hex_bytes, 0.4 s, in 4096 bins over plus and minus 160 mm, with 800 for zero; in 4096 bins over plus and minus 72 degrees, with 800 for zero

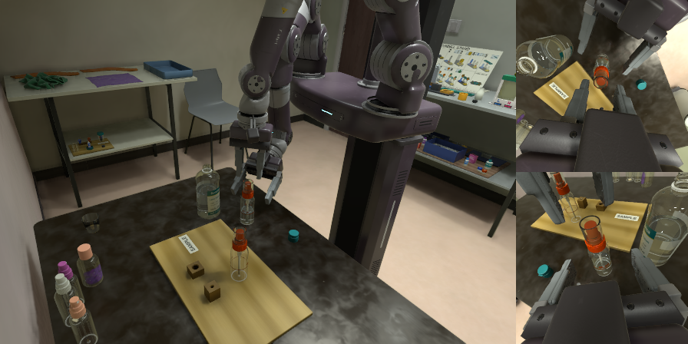R 1 466 726, -37 43 -82, -91 0 41, 90. L -5 381 694, -2 100 -1, 99 2 -15, 40. Base. Camera 537, 2 48 88, 100 -4 0

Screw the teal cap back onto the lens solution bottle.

86CB437017F58088090B37859428028027FF55A91F800800800
